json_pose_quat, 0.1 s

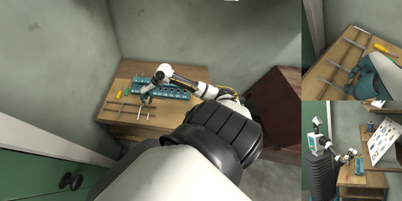R 337 -294 84, -29 19 -94, 72 69 -9, 5, tips 15 33 125, 16 61 126, 6 43 74, -10 40 66, -22 39 60. Base. Head -43 55. Camera 43 -54 658, 42 -38 -82, -68 -74 0
{"arm": {"position": [0.337, -0.294, 0.084], "rotation": [0.174, -0.395, -0.902, -0.029], "gripper": 0.005, "thumb": [0.015, 0.033, 0.125], "index": [0.016, 0.061, 0.126], "middle": [0.006, 0.043, 0.074], "ring": [-0.010, 0.040, 0.066], "little": [-0.022, 0.039, 0.060]}, "base": [0.000, 0.000, 0.000], "head": [-0.745, 0.966]}

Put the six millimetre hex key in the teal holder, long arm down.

{"arm": {"position": [0.324, -0.283, 0.075], "rotation": [0.232, -0.430, -0.872, -0.023], "thumb": [0.015, 0.032, 0.125], "index": [0.015, 0.061, 0.126], "little": [-0.021, 0.039, 0.060]}, "head": [-0.744, 0.964]}
